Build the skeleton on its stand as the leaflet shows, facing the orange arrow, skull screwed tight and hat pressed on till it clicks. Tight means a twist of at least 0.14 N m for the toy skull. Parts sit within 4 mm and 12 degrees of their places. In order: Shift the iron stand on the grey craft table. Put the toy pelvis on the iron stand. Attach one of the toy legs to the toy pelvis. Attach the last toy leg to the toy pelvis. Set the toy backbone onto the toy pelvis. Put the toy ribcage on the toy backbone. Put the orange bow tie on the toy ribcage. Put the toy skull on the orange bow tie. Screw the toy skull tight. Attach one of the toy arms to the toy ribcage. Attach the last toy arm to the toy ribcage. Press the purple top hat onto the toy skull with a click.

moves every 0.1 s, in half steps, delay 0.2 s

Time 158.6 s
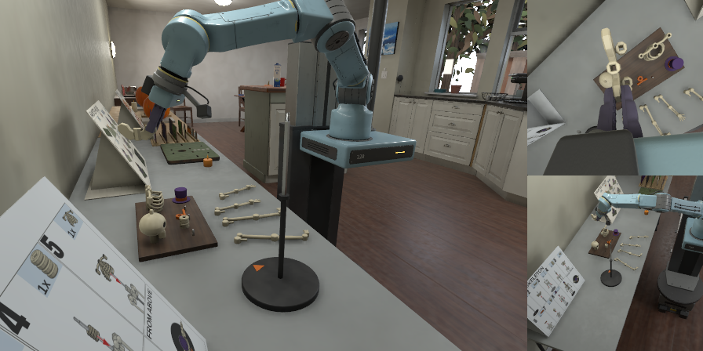C518 R443527406455589501500499600008e540469438

R574434462498448496500
R578444460499448499500
R585452458497448500500
R589460456496448502500
R591468455496452504500
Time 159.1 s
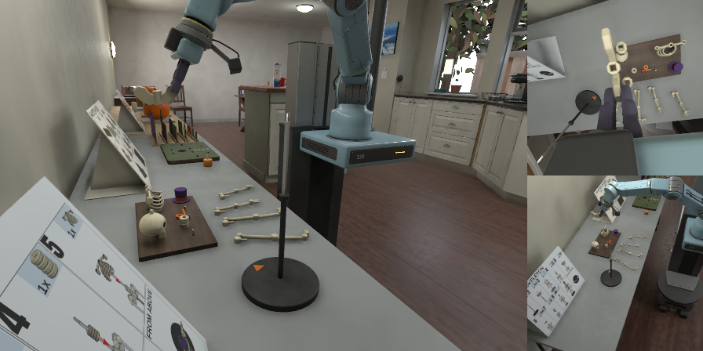C518 R460507396463591481455501590008e549448447

R592474453496456504500
R595482453496466504500e549472514
R594490455496476504500e554480505
R595498453497486503500
R592506456
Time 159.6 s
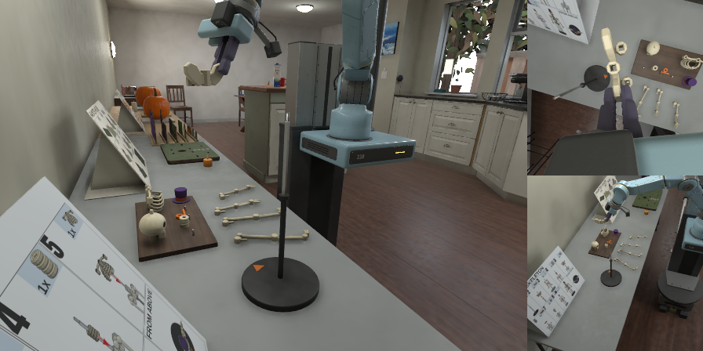C518 R488498383472589463421501561008e564435454

R591520458
R587528457
R567530466
R545526479
R522516490
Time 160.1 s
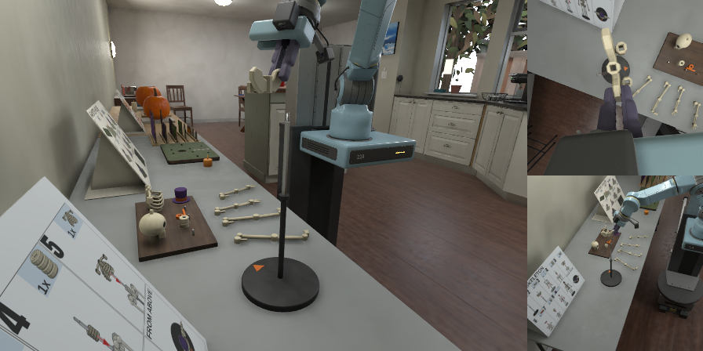C518 R510502372473588461419500558008e576435451

R507506495
hold
hold
hold
hold
R500498500
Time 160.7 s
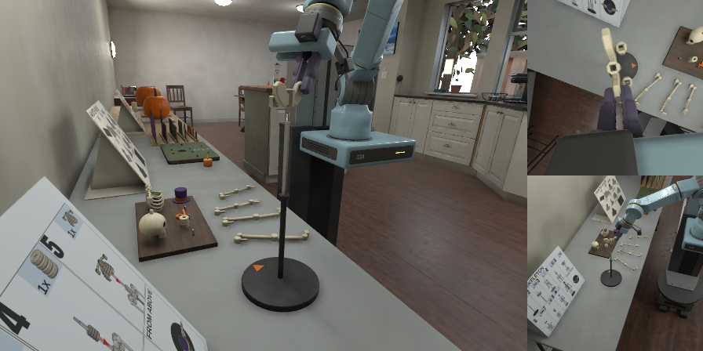C518 R517505369473588461419501558008e580437449

hold
R500498500
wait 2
R499506499
R499512499
R499512499
R499506501
R499506501
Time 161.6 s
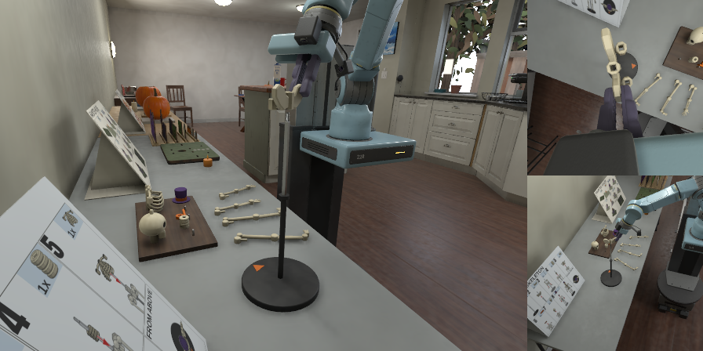C518 R516507368473588461419500558008e579437449

R500508500
R500512500
R500514500
R500516500
R500512500
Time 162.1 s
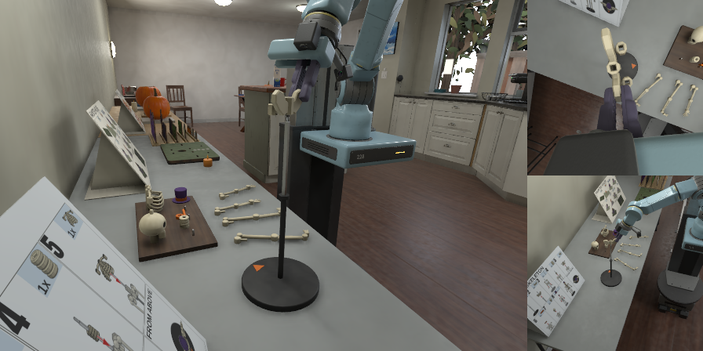C518 R516509369473588461419501558008e579438448

R500510500
R500514500
R500528500
R500542500
R500550500
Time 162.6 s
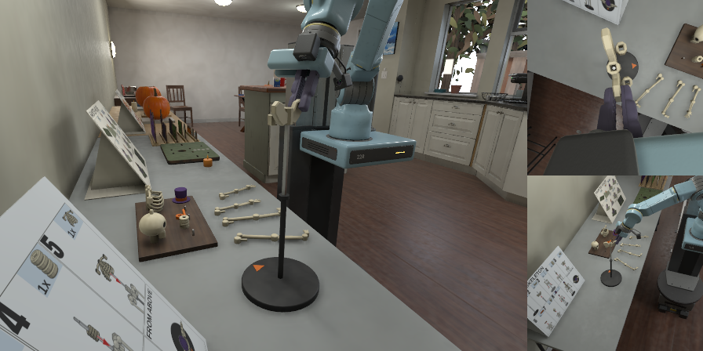C518 R516513369473588461419501558008e579439447

R500550500
R500550500
R500550500
R499550501
R500550500
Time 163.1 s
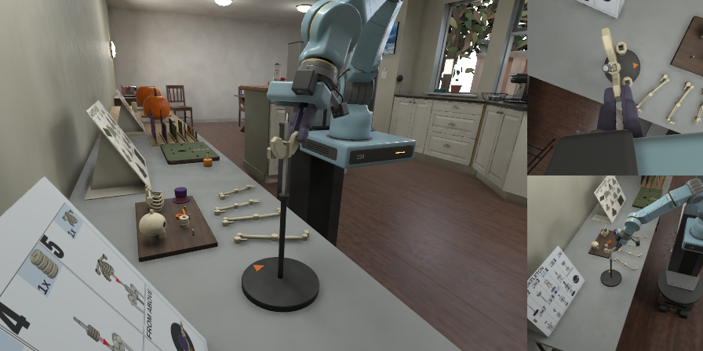C518 R516527368473588461419501558008e577443444

R500550500
R500546500
R500534500
R500518500
R500508500
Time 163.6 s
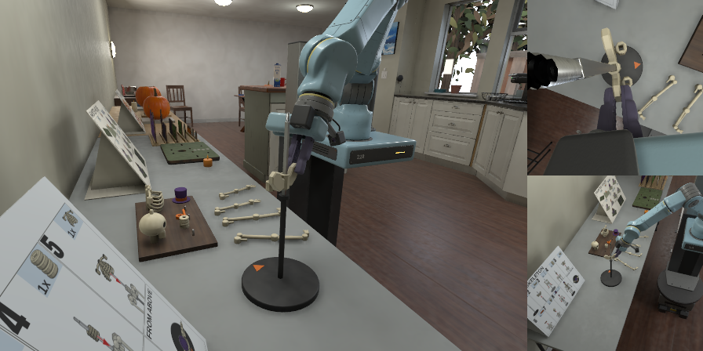C518 R516540368473588461419501558008e573448440

R500506500
hold
hold
hold
R500500500500500500510
R500500500500500500507
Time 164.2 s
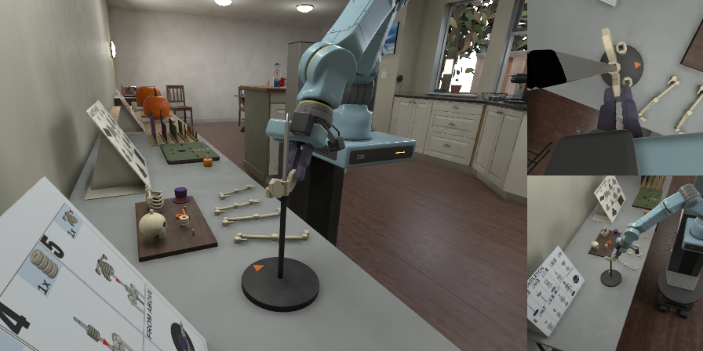C518 R516542368473588461419501558008e573449439

hold
hold
R500498500
R503496500
R507486504
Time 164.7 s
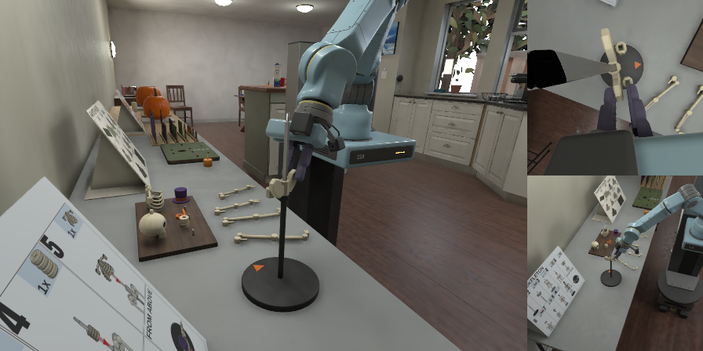C518 R516542368473588461419501558015e573449439

R512472511
R511468518502508491500
R506476521507520477500e510494504
R493492526511530467500
R482502535513538461500
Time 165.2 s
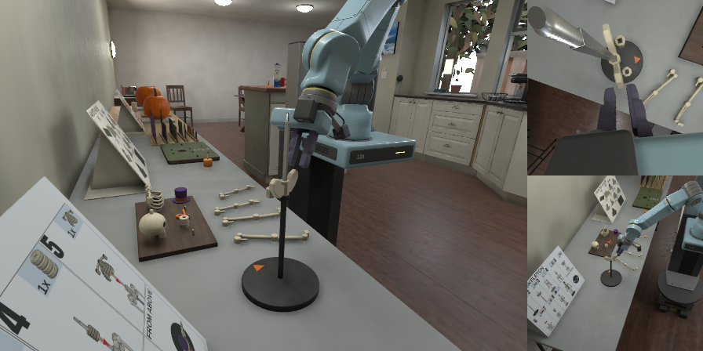C518 R518536372477591465423506564015e575446442

R470512546517542459500
R458524554520542459500
R447536560520540462500
R437548565521536468500
R434556562518528476523
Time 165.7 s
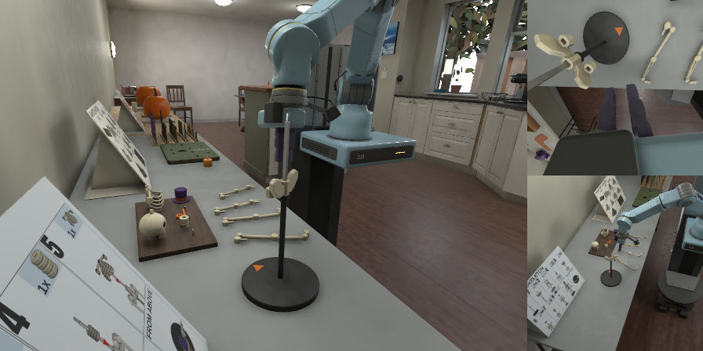C518 R511539383500598482453516587015e567450440

R434560559513520485500
R435562558509514490500
R437566553507510493500
R439572553505508494500
R445576550505508494500
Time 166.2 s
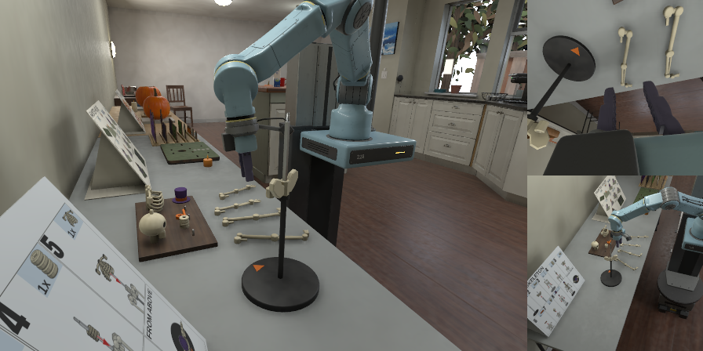C518 R493555400515599494475510596038e548461438

R451582550508512491500
R458586551511514491500e448576499
R470578543511514491500
R485562529509512492500
R493540517507508495500
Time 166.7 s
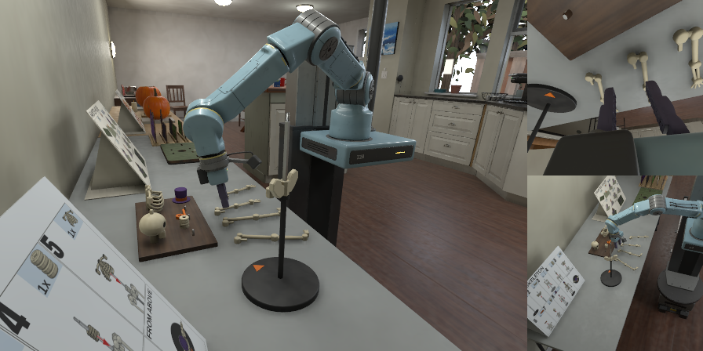C518 R480577413522598499486504599038e532478439

R498518509
hold
hold
hold
R503512500
R506524500499500499500
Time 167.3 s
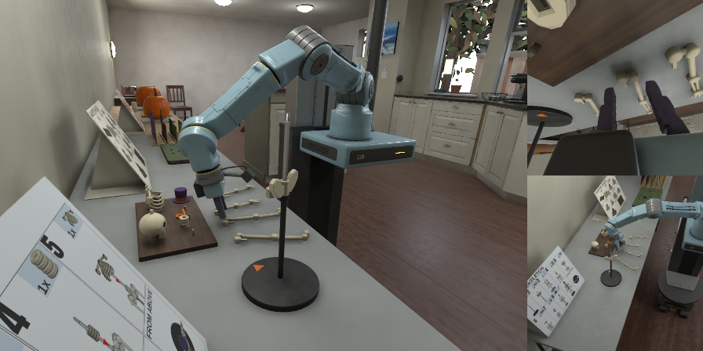C518 R478584417525597502491500600038e527487439

R506528500
R501522501
R502516504
R502510504
R500504503
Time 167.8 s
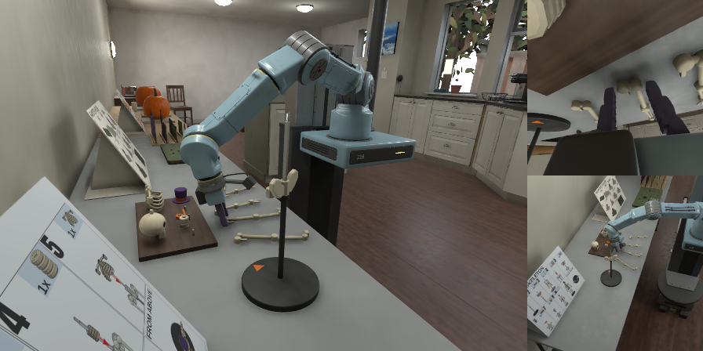C518 R479589417526597501491501600038e527490439

hold
R500500500500500500462
hold
hold
hold
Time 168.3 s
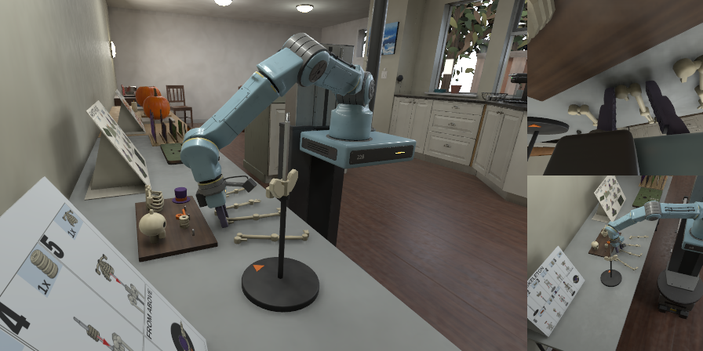C518 R479591417526597501491501600038e526491439

hold
hold
R500498500
R500492500
R500484500
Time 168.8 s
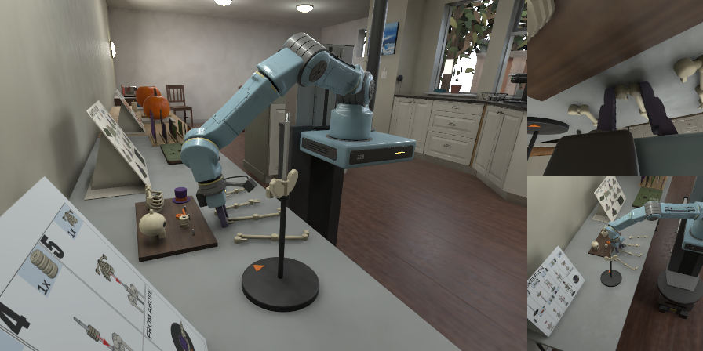C518 R479591417526597501491501600031e526491439

R500470500
R500462500
R500474500
R500492500
hold
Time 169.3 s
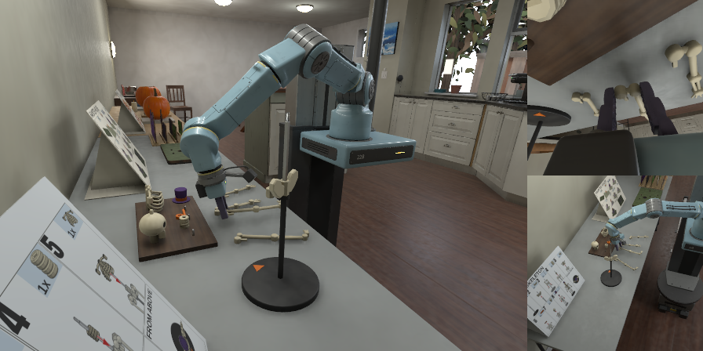C518 R480584417525597501491501600031e528485439

hold
R501490499494488495500
R505480494484474488500
R508470488474464485500
R514464481469456483500
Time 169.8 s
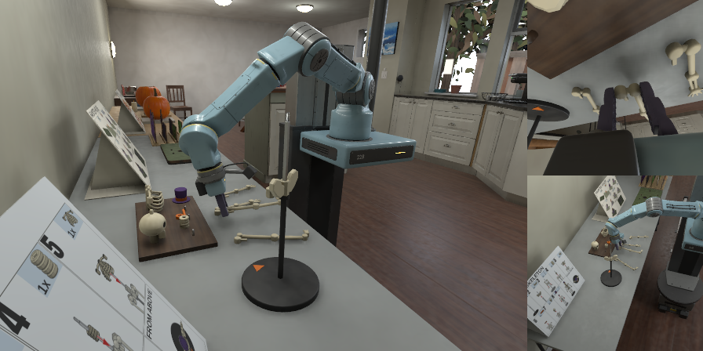C518 R480582417528596500485505599031e527485440

R517458475466454484500
R518456471462454482500
R516454466459454485500
R519452463460456488500
R522448458457458488500
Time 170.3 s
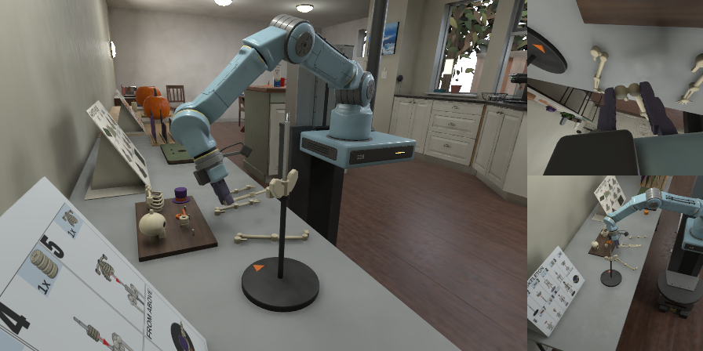C518 R484572411545588486450538578031e518478449

R523446453455460490500e484494518
R522444448454460491500
R526440440453462493500
R524438436451464494500
R525436429449466495500
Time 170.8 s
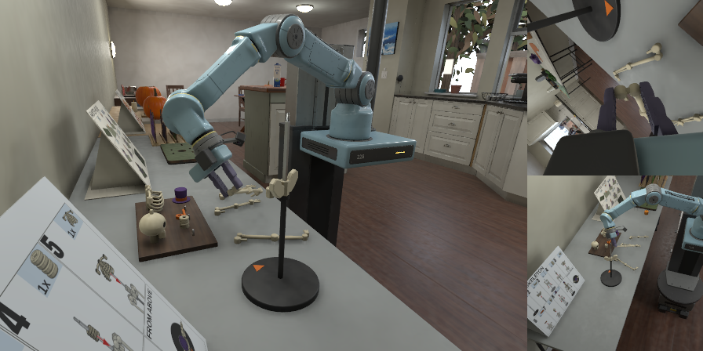C518 R490557398560575473432566531031e513476455

R524442428447468496500
R520448432447470496500
R520454435446472498500
R520462438445474499500
R521472444443478501500
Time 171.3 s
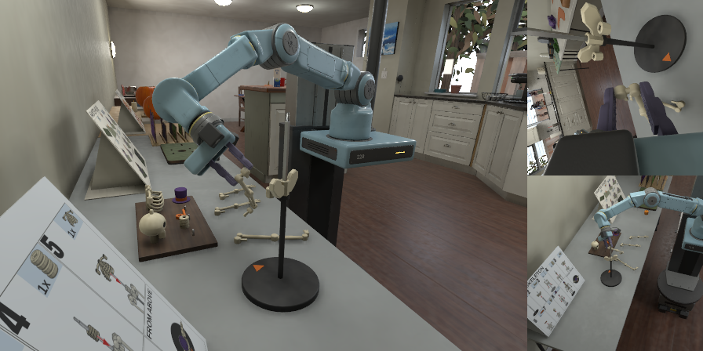C518 R496541379573556462433570475031e510482456

R521480446443480501500
R523486453442482502500
R526494459442484502500
R522500469453488501500
R519506479466492502500
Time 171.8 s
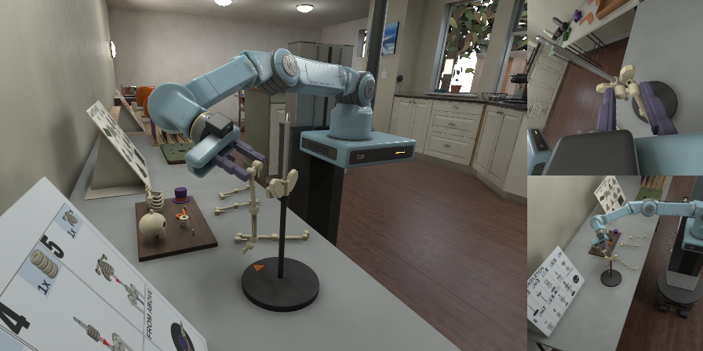C518 R502534365581535453442541430031e510498451

R511504491483496501500
R503500497496500499500
hold
R500502500500500500500
hold
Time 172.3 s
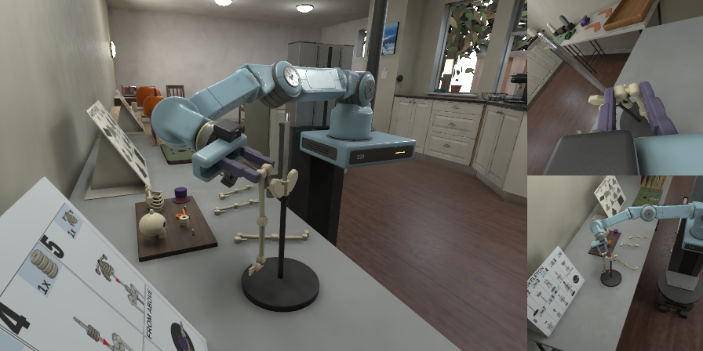C518 R505535361583525451445525420031e512505449

R501502501
R506506502
R510510504
R507508504
R503506503
R500506500
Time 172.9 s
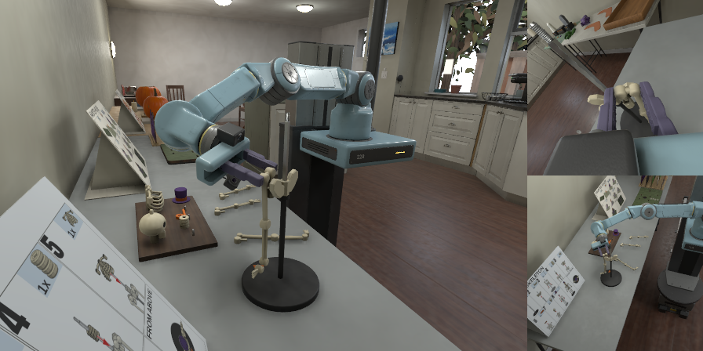C518 R506536362583525451445525420031e511503450

R500508500
R501508499
R500510500
R500510500499502501500
R500510500500504500500
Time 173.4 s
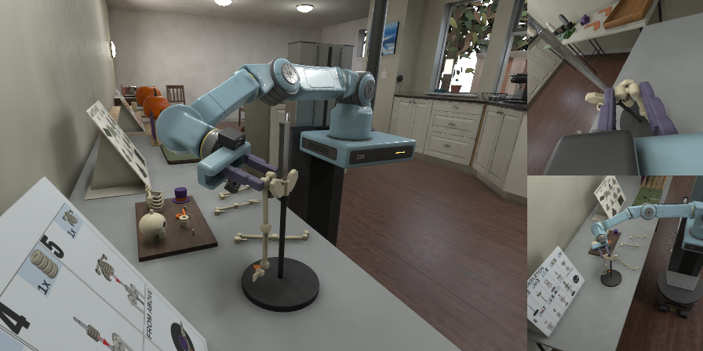C518 R506538362583525451445525420031e511504450

R499508501500504500500
R500510500500504500500
hold
hold
hold
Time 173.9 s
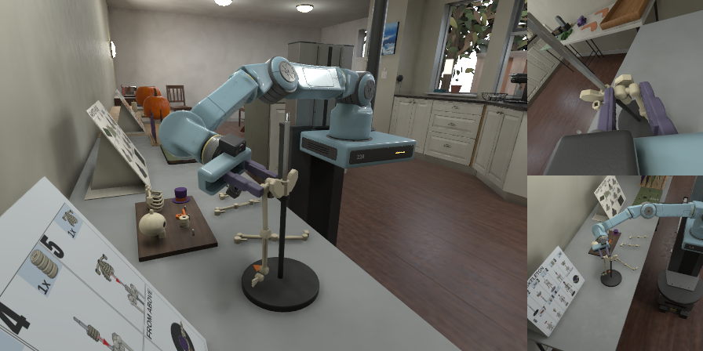C518 R506541362582525448443524422031e510503451

hold
hold
R499502501
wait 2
R500502500
hold
R500502500500500500510
R500502500500500500507
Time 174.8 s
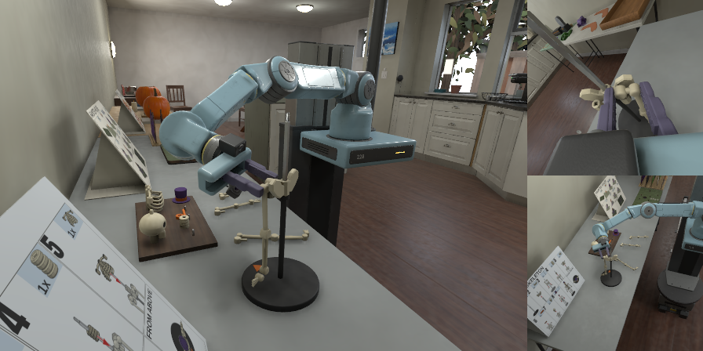C518 R506541362582525448443524422031e509503452

hold
hold
hold
R500498503
R496496507
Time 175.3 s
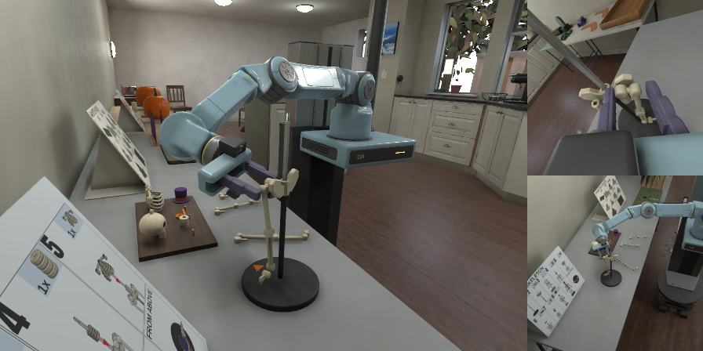C518 R506541362582525448443525422038e509503452

R481492515
R467492522500498503500
R465498528500492521500
R469506532500486540500
R477518538500480548500
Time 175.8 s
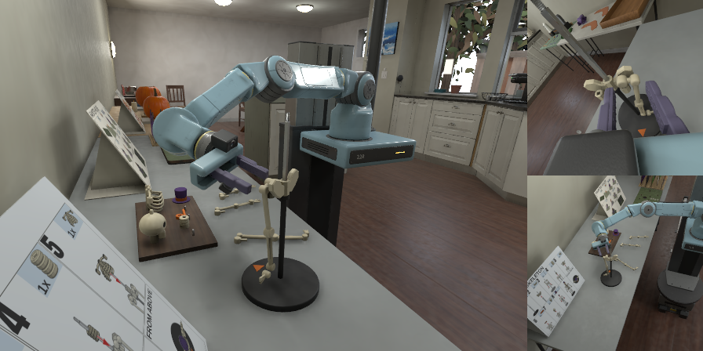C518 R501540366582527449443523421038e508502453

R481532545502474552477
R489544552503470554500
R496554558505466555500
R502566564506464551500
R507576568508464545500
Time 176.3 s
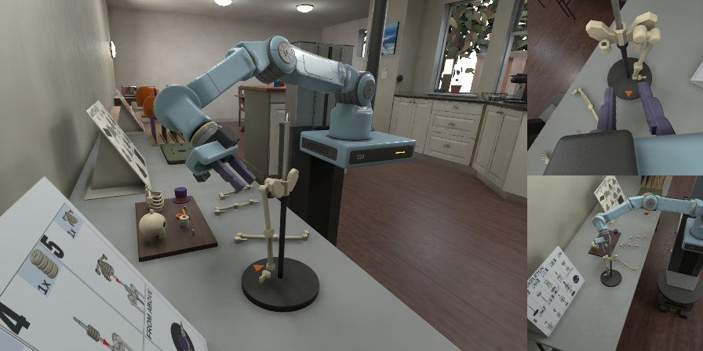C518 R497548378569564467457500410023e508490455

R513582570509468538500e520458496
R518584567509472529500
R522586562507478522500
R523588558507482517500
R522572544504488511500
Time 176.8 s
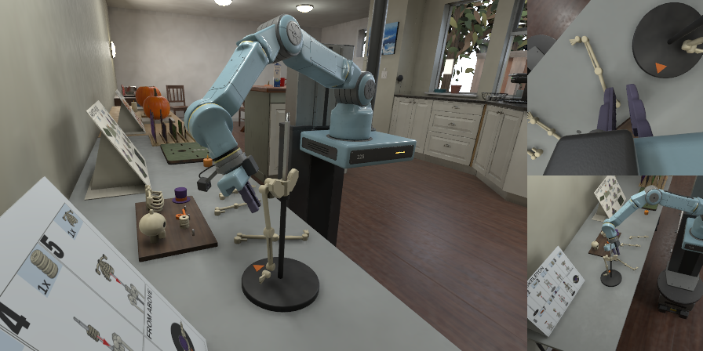C518 R501572398547588492489497401015e512477456

R519552527502492507500
R511526512502496504500
hold
R499500499
hold
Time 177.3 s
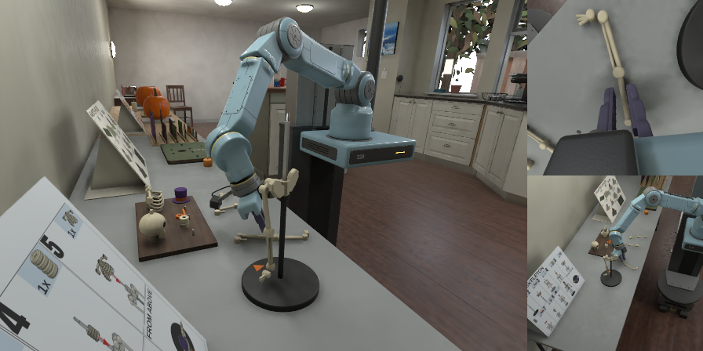C518 R505584404542591497496499400015e512479455

R500502500
R503510500
R504520498
R505524497
R505524497
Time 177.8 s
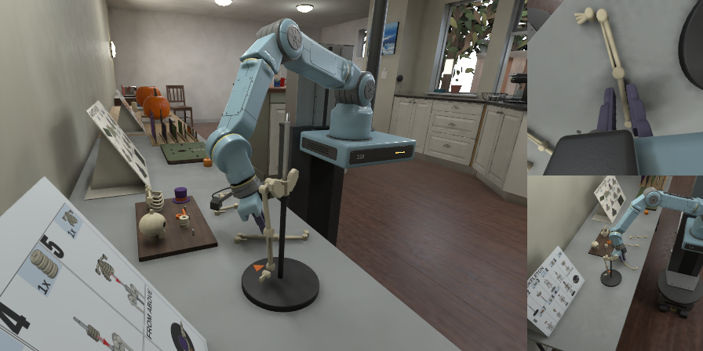C518 R505586404542591497496499400015e512480454

R504518498
R503510497
hold
hold
R499500499500500500485
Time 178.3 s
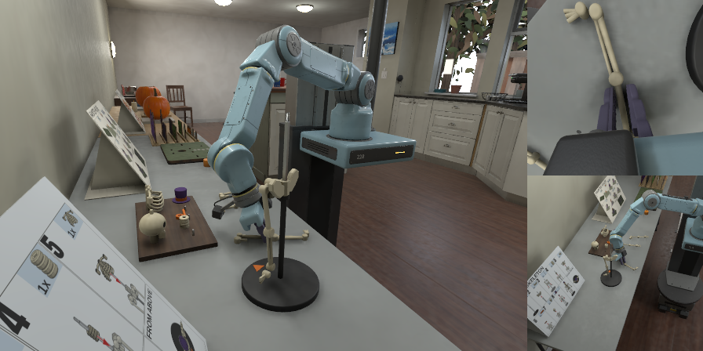C518 R506590403542591497496499400015e512484453

hold
R500500500
hold
hold
hold
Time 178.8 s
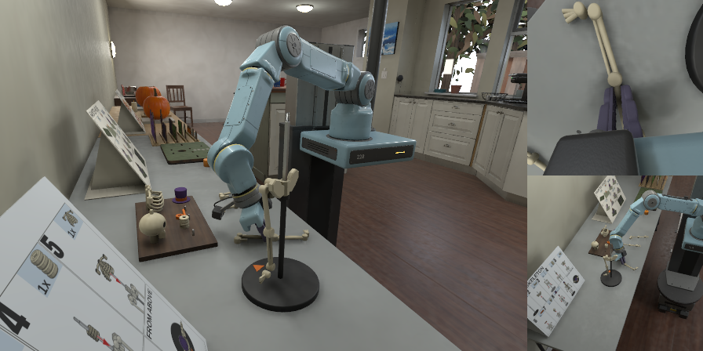C518 R506590403542591497496499400008e512484453

hold
R500492500
R500482500
R500470500
R500462500
R500474500
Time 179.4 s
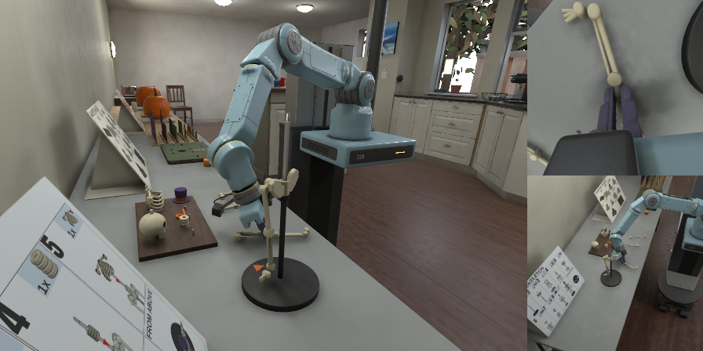C518 R506587403541591497496499400008e512481453

hold
R500500500
hold
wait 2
R503474500503502505500
R507446501508504512500
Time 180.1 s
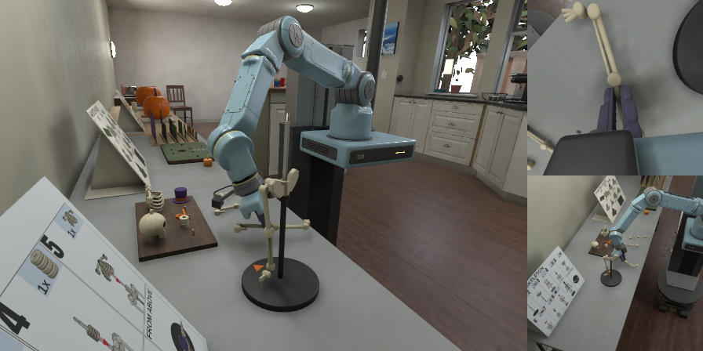C518 R506583403542591497496499400008e513479454

R517420499514506523500
R525410496520510531500
R535406491524514540500
R538412488525516547500e639422460
R537424482526516552500
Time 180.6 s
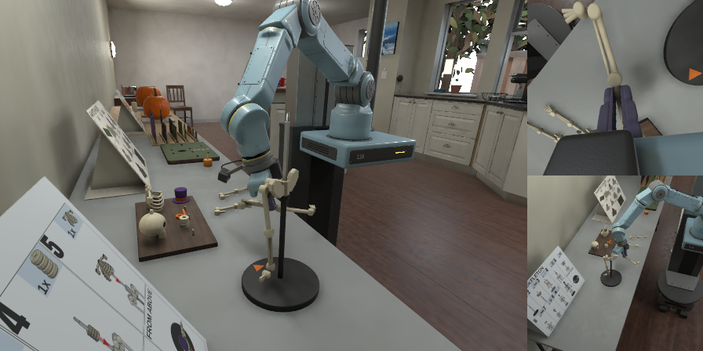C518 R510566403524597506488509401008e532458450

R536436478524516554500
R531448471523516555500
R528458463522518557500
R520476453519516557500
R511488448518514558500
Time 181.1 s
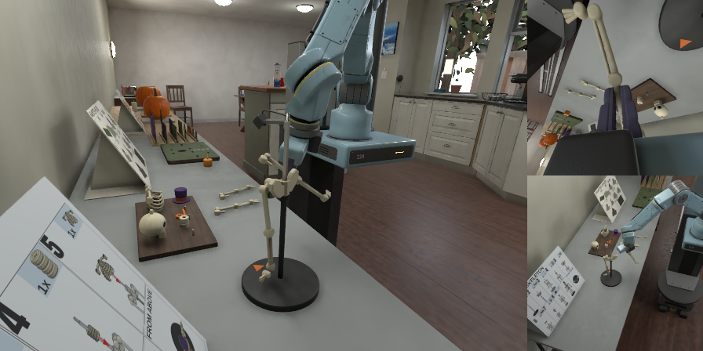C518 R518549398484596525468518407008e561451440

R501504445515514559500
R491518441514512560500
R478528443512510559500
R471532448512508556500
R469530459509506548500
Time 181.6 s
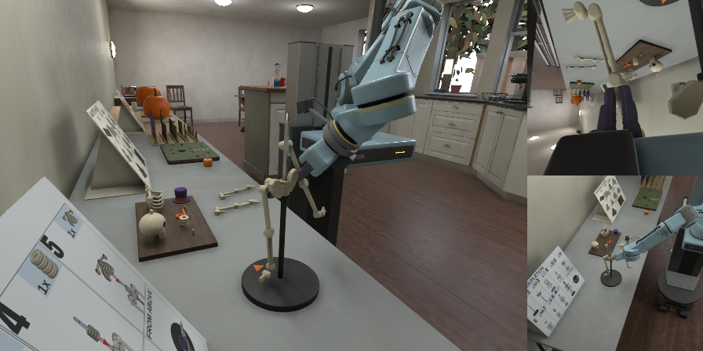C518 R520547382441567544446507416008e584480424

R471526472505504537500
R481516486503502524500
hold
hold
R500500500
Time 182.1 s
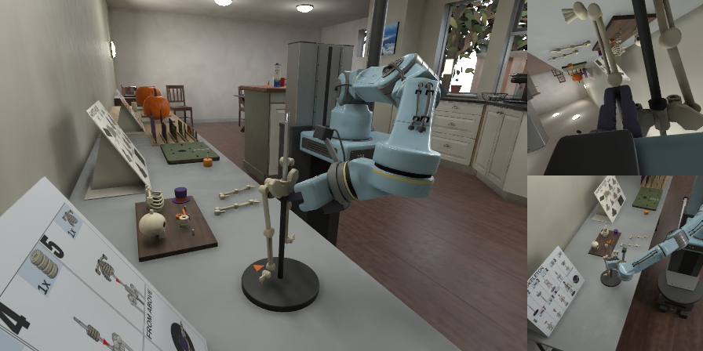C518 R513553375425542550442492419008e582503420

hold
hold
R501504496
R501510490501498499500
R501510490
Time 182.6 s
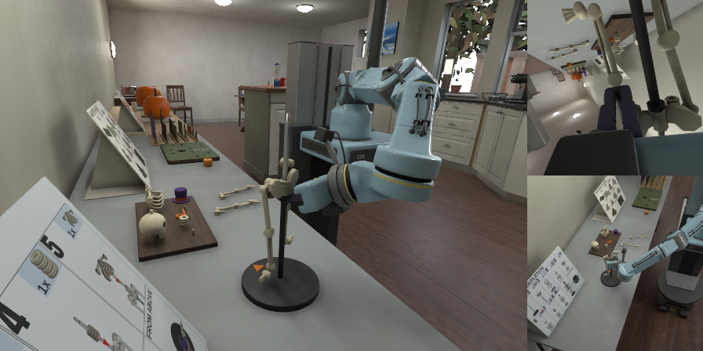C518 R513553374424542550442492419008e582504420

R501506496
R500506500
R500508500
R500508500
R500508500
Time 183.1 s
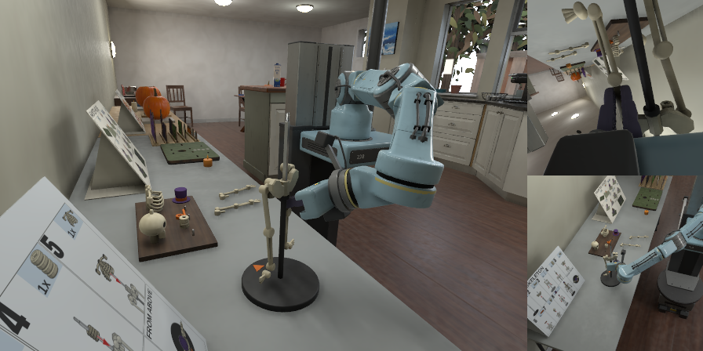C518 R514555373424542550442493419008e580507420

R500510500
R500512500
R500510500
R500508500
R500506500500502500500
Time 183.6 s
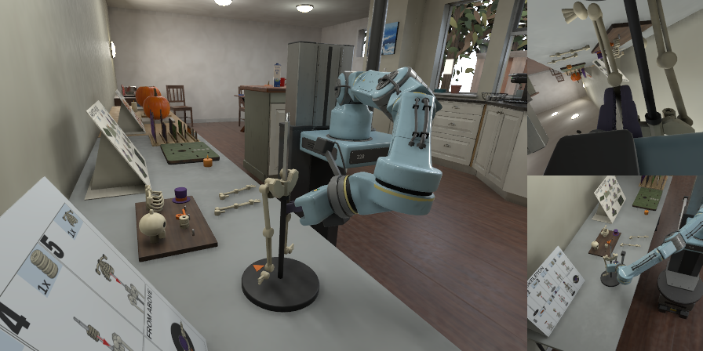C518 R514558373424542550443493418008e580509420

hold
R500502500500500500500
hold
hold
R500500500500500500510
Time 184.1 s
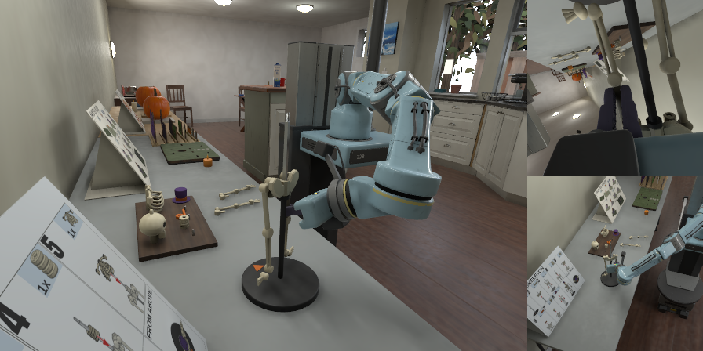C518 R514559373424542550442492419008e579511420

R500500500500500500507
hold
R500500500
hold
R503500500
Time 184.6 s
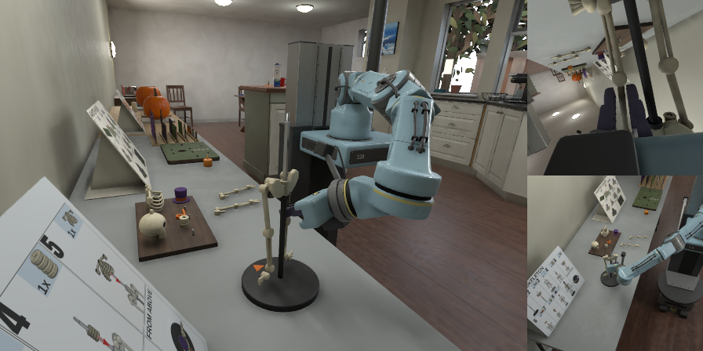C518 R514559373424542550442492419015e579511420

R507498501
R518492492
R530484481
R545472473501494490500
R558462468500486479500
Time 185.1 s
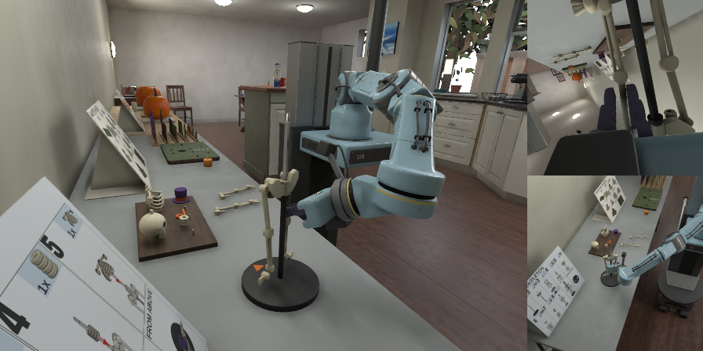C518 R516558372424542550442492419015e580510420

R565444475497478473500
R564430488497476470500
R557418505497474470500
R541418523497476473500
R525418541497476476500
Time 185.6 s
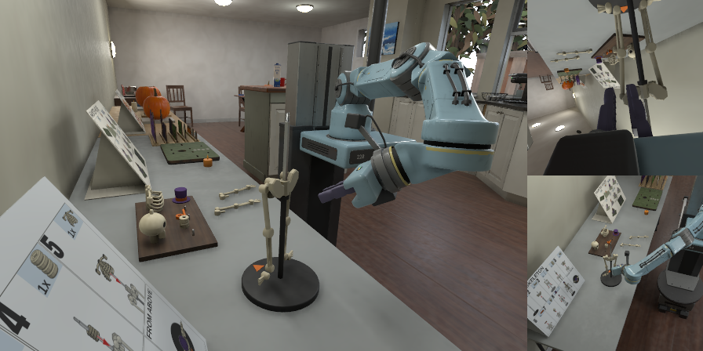C518 R531546366427556539454501411015e590493421

R510418555494476479500
R491426567495478482500
R473436575498480485500
R455454578498484487500
R438468579498486490500
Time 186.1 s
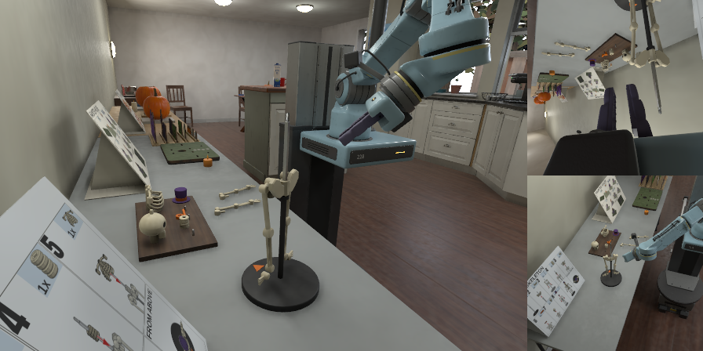C518 R536524378434572520476505403015e596453437

R428486575498490493500
R419502567498492493514
R414520558498492496500
R411532552500494497500
R415542542500496497500
